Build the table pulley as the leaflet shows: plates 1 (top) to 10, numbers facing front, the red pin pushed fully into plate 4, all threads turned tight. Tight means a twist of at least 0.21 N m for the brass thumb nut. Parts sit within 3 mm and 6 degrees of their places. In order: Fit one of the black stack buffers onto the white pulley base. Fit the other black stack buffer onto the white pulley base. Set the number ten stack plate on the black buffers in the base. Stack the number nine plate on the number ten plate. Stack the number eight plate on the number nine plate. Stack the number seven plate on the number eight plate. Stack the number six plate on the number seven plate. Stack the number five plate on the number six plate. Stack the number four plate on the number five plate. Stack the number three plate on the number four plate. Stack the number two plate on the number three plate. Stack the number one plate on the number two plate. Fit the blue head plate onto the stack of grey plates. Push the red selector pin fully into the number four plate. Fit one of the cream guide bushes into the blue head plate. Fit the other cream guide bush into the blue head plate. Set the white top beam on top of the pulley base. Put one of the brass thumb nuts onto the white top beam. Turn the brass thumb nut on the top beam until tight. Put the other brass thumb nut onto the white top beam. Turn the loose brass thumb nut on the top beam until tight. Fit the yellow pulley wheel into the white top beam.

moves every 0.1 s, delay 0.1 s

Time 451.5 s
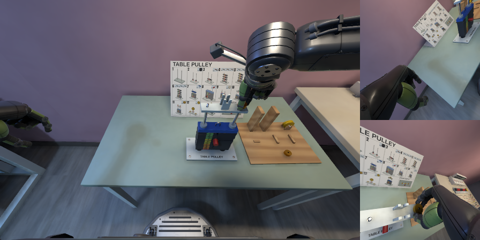C548 R552572332501600499562500579022t515528624i524565625m505564624r490543556l478542551e606511283 L402576305500600500458500409024t515480625i515426625m506457574r490460566l479461560e374532211 E500549

Rt501496500i500505500m500505500
Rt501492500i500509500m500509500r500498504l500498504
Ri500506500r500499503l500499503
Rt500496501m501504501r500498507l501498506
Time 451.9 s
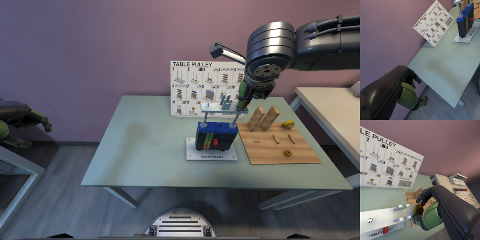C548 R552572332501600499562501579037t515521624i524572625m505572624r490542559l478540554e606510283 L402576305500600500458500409024t515480625i515426625m506457574r490460566l479461560e374532211 E500549

R501500500500499500500i500501501r500500504
R501500500500491500500t500501500r500500504l500500503
R501499500500480500500r500500502l500500502
R502499499500468500500r500500502l500500502
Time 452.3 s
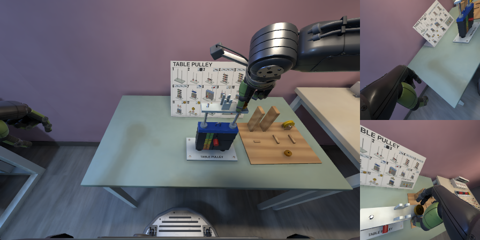C548 R551572332501600499550501587038t515520624i524574626m506573625r490541563l478540558e609513281 L402576305501600500458500409024t515480625i515426625m506457574r490460566l479461560e374532211 E500549

R502499500500458501500e533523475
R502500500500454501500r500500502
R501499499500454501500r500499501
R501500500500454501500r500499501
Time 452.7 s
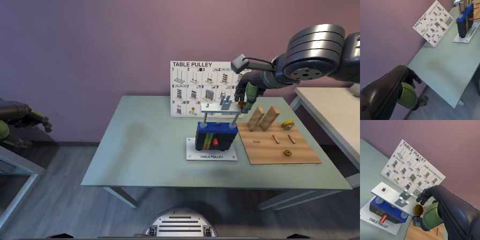C548 R551573332501600498496502600038t515520624i524574626m506573625r490541565l478539559e619521273 L402576305500600500458500409024t515480625i515426625m506457574r490460566l479461560e374532211 E500549

R501499501501456501500
R501499501501464500500e508513492
R501499500501472500500
R501499500500484500500
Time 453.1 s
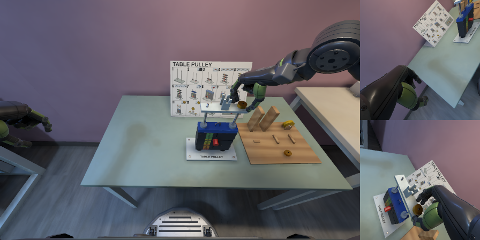C548 R551572332501600499437501578038t515520624i524574626m506573625r490540566l478539559e626531267 L402576305500600500458500409024t515480625i515426625m506457574r490460566l479461560e374532211 E500549

hold
hold
hold
R500500500t500510500i500488500m500489500
Rt500511500i500487500m500488500
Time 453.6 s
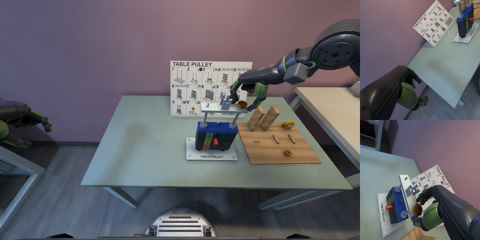C548 R552572333501600499434501575038t515521624i524573626m506573625r490540566l478539559e626531267 L402576305500600500458500409024t515480625i515426625m506457574r490460566l479461560e374532211 E500549

Rt500511500i500493499m500489500
Rt500500499i499497500m500498500
Rt501510497i499493498m500497498r500500499
Rt502519494i498488497m499493496r500500497l501500497
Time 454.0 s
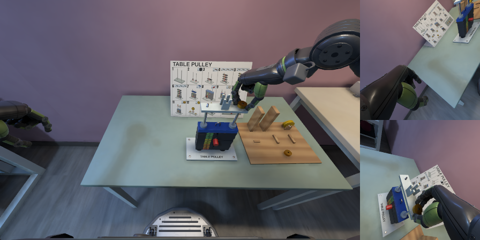C548 R552572333501600499434501575022t515526624i524564626m506563626r490540566l478539559e626531267 L402576305500600500458500409024t515480625i515426625m506457574r490460566l479461560e374532211 E500549

R500500500500504500500t502521494i498488496m499492496
R500500500500513500500t502522494i498487496m500492497r500500497
R500499500500520500500r500500497l501501498
R500499500500523500500l501501498
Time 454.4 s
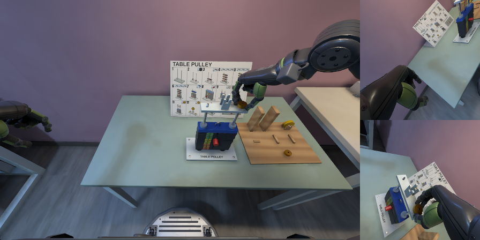C548 R551572332501600499447501585019t512528624i524562626m506562625r490540562l479540556e626530267 L402576305500600500458500409024t515480625i515426625m506457574r490460566l479461560e374532211 E500549

R500500500500519500500t506520494r500500497l500500498e496490502
R501500501500510500500t508521493m499491496r500500497l500500498
R501500501500503500500t509523493m499490496l500500498
Rt510524492i497488496r500501497l500501498
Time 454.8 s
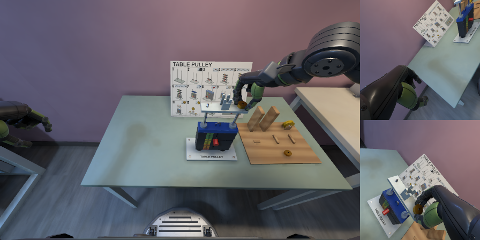C548 R552573332501600499463501593019t511528624i524561626m507562625r490540559l479540554e625527268 L402576305500600500458500409024t515480625i515426625m506457574r490460566l479461560e374532211 E500549

Rt510523493l500501498
R501500501500505500500t510522493i497489496
R501500501500514500500t510522493m499491496r499501499l500501499
R500500500500521500500
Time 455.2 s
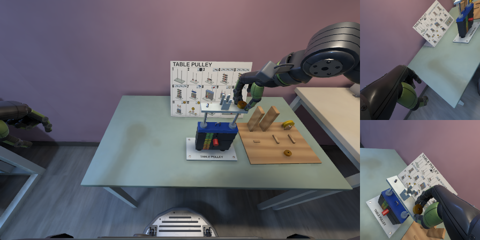C548 R552573333501600499471501596019t512528624i524562626m506562625r490541557l478541551e624526269 L402576305500600500458500409024t515480625i515426625m506457574r490460566l479461560e374532211 E500549

R500500500500523500500
R500500501500519500500t511522493r500502499
R500500501500511500500
hold
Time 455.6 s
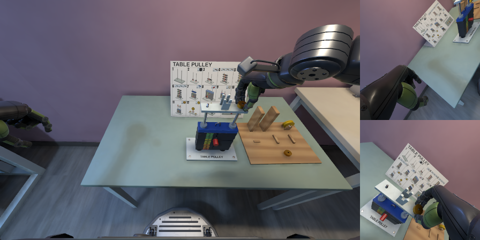C548 R552573332501600499497501600019t511528624i524562625m506562625r490543556l478542551e621523272 L402576305500600500458500409024t515480625i515426625m506457574r490460566l479461560e374532211 E500549

Rt513523492
hold
R500500500500504500500e496493501
R500500500500514500500t514523492i498488496
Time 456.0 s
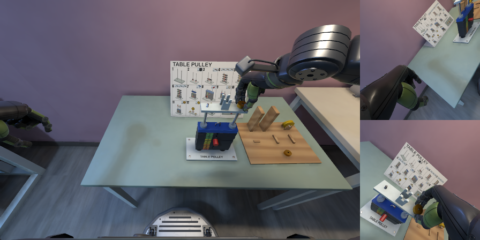C548 R551573332501600499499501600019t511528624i524562625m506562625r490543556l478542551e620522272 L401576305500600500458500409024t515480625i515426625m506457574r490460566l479461560e374532211 E500549

R500500501499521500500
R500500501499524500500t515524492m500490496
R500500501500520500500
R499500501500511500500
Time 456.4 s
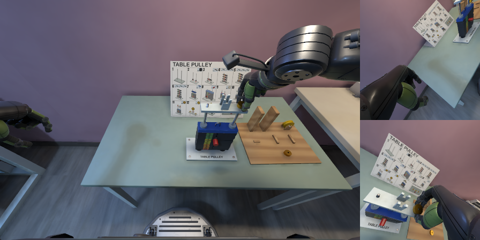C548 R552573332501600499528501596019t510528624i524561625m506562625r490543556l478542551e615516277 L402576305500600500458500409024t515480625i515426625m506457574r490460566l479461560e374532211 E500549

hold
hold
R499500501500507500500t516523493
R499500501500513500500
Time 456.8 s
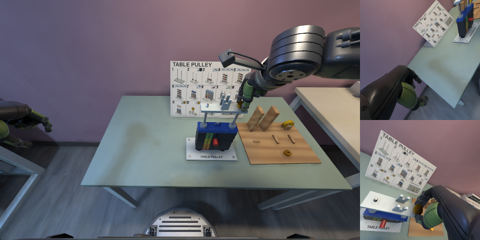C548 R552573332501600499534501594019t509528624i524561625m507562625r490543556l478542551e613515278 L401576305500600500458500409024t515480625i515426625m506457574r490460566l479461560e374532211 E500549

R499500501500515500500
R499500500499514500500t517522493i497489496m499490496e486489507
R499500500499510500500t517521493
Rt517520494m499490496
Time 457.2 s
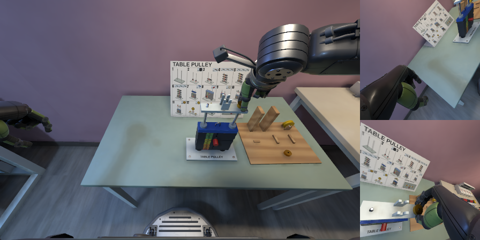C548 R552572332501600499550500587018t507528623i524561625m506563625r490543556l478542551e609512280 L402576305500600500458500409024t515480625i515426625m506457574r490460566l479461560e374532211 E500549

hold
hold
Rt509510498i498494498m500496498
Rt499500500i500499500m500501500
Rt500498500i500502500m500503500
